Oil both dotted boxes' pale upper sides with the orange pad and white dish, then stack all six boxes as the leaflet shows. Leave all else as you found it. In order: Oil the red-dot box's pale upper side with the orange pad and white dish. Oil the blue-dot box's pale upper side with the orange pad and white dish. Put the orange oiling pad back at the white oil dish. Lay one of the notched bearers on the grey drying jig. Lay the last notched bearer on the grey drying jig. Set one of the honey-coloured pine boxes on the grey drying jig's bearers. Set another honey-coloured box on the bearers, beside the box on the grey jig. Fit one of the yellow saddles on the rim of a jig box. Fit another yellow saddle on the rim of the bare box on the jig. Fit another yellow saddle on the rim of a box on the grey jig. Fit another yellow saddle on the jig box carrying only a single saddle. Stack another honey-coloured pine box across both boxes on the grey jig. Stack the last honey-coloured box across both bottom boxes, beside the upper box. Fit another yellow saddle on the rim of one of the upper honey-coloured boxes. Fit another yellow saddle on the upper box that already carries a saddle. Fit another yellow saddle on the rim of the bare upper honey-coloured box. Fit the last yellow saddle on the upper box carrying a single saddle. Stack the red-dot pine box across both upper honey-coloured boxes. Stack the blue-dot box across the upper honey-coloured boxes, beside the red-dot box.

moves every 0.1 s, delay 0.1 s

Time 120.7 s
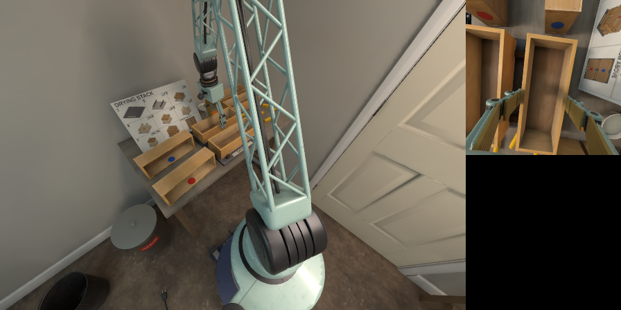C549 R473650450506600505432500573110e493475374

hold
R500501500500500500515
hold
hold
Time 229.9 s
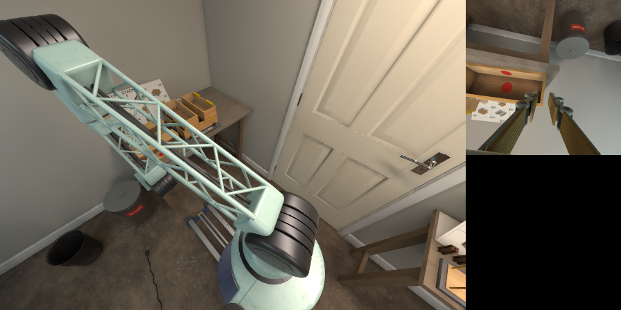C549 R367681386432542560434500425029e399531350

hold
hold
R497502503500499500500
R493505508
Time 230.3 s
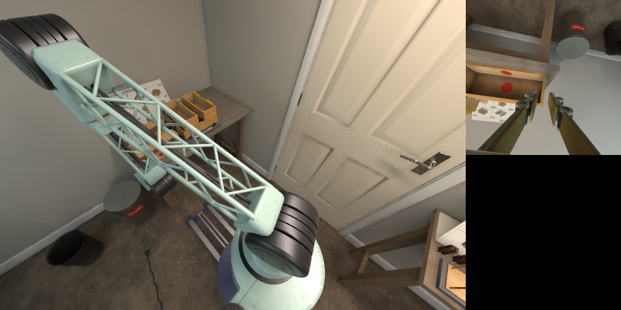C549 R367681386432542560434500425029e399530350

R487509513500499500500
R483510515500499500500
R482511516
R483509514
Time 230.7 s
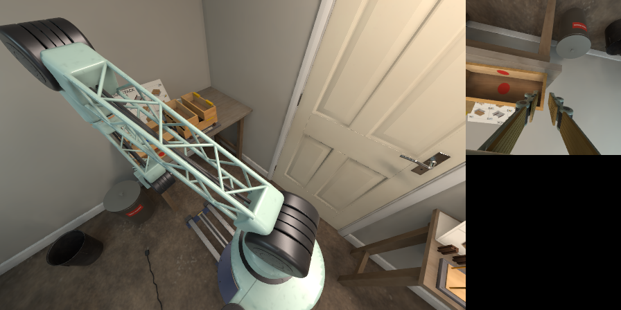C549 R362684391431542559435500424029e400533353

R487507510
R491504507
hold
R499501501
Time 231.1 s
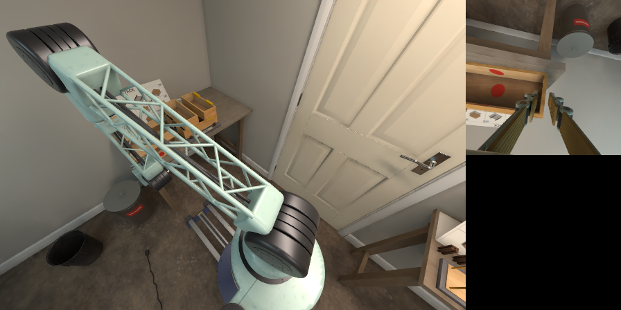C549 R357687395431542559435500424029e400535355

hold
R500501500500499500471
hold
R500501500500500500500
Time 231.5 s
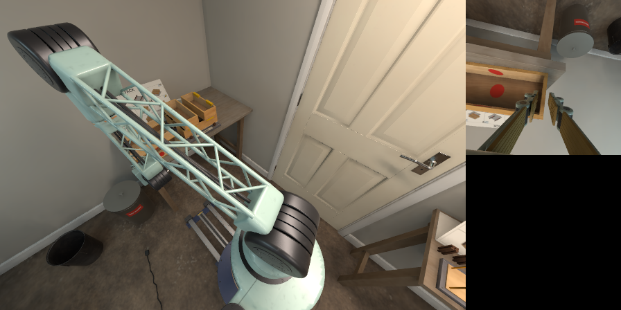C549 R356687396431542559435500424029e400535355

hold
hold
hold
hold
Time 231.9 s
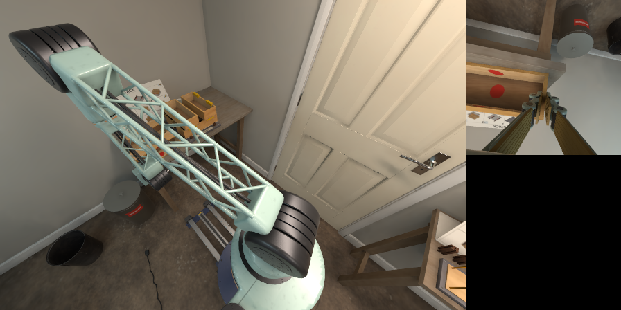C549 R356688396431542559435500424008e400535355

hold
hold
hold
R501492500
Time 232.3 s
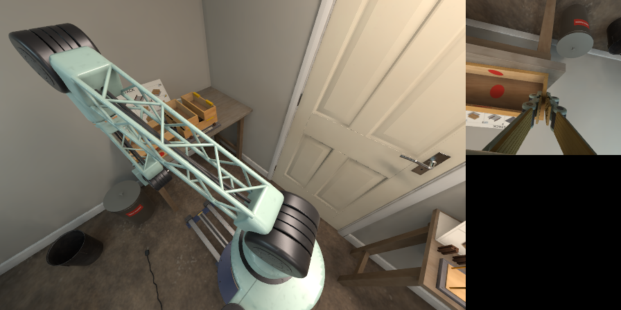C549 R356688396431542559435500424008e400535355

R501482500499500499500
R500470500497500496500
R500461501496499494500
R501457501495499492500
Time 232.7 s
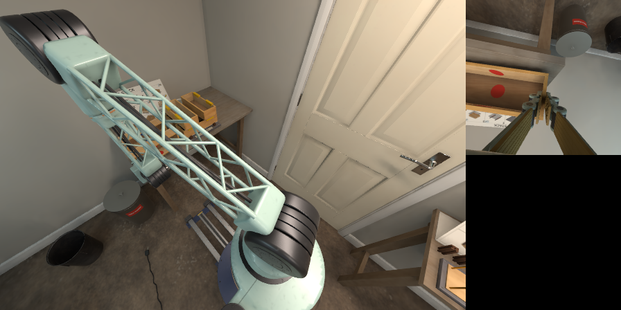C549 R356679396432546557435498424008e407520352

R502457501495498492500
R501457501495498492500
R502456502495498492500
R502454502495498491500
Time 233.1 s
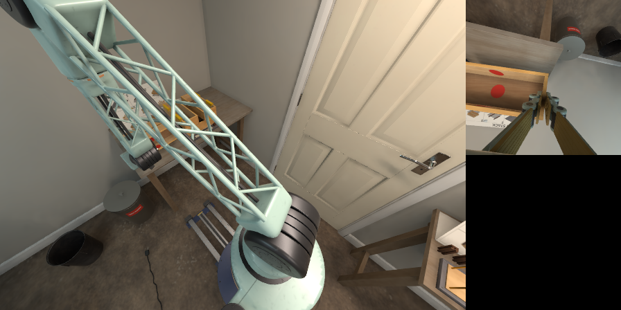C549 R357664396435556552436497423008e420499346

R503453504495498491500
R504452507495498491500
R506450509495498490500
R509450514494498489500
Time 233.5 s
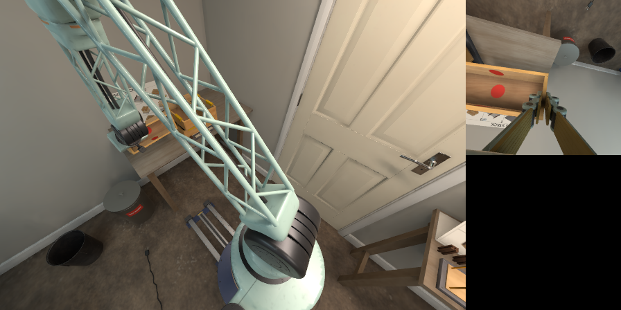C549 R358643398443569544437497422008e445472335

R512454520494499488500
R518469529493500487500
R521485535492501486500
R524497541492502485500
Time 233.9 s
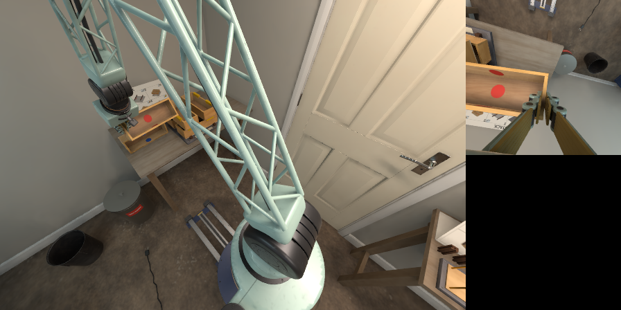C549 R364626407457583534437499423008e458464333

R529501546491502485500
R529502546491502485500
R526502542491502484500
R526502542491502484500
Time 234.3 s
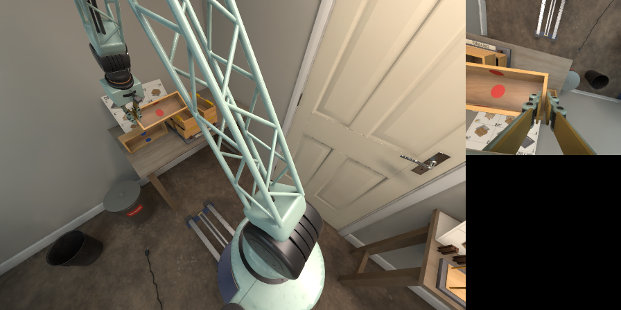C549 R375626424476595519435499424008e459470346

R525503541491502484500
R525503542490502484500
R525504542490502484500
R526504544489502485500
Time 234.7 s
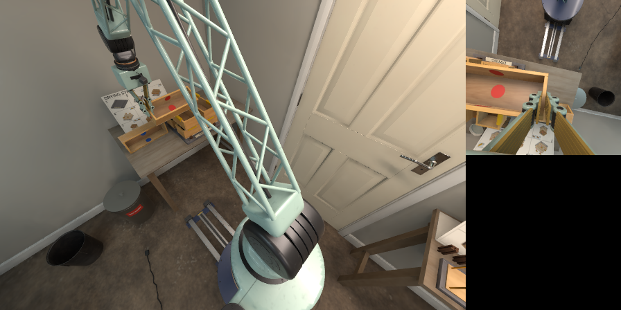C549 R385625439495600505433500426008e455480359

R527504545489503485500
R526507543490503487500
R524510540491502488500
R520516534491502489500
